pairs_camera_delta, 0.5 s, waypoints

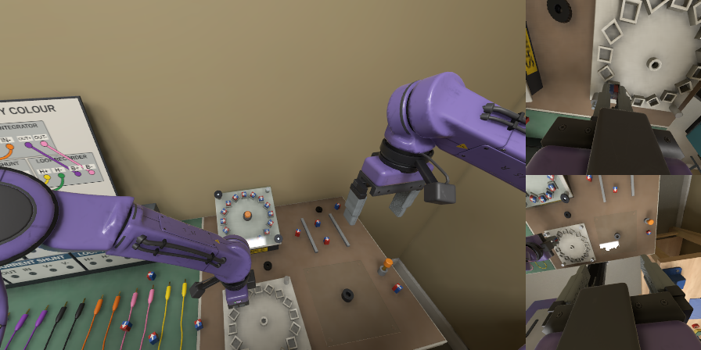R 222 74 408, 0 79 62, 98 -12 16, 94. L -65 337 560, 0 79 62, 20 61 -77, 15. Base. Camera 652, 0 -79 -62

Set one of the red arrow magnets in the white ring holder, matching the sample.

R: position x=+0 y=+0 z=+0 | L: position x=-1 y=+7 z=+5 rotation rx=+0.1 ry=+0.0 rz=+0.0 grip=-15 | base forward=+0 left=+0 turn_left=+0.0
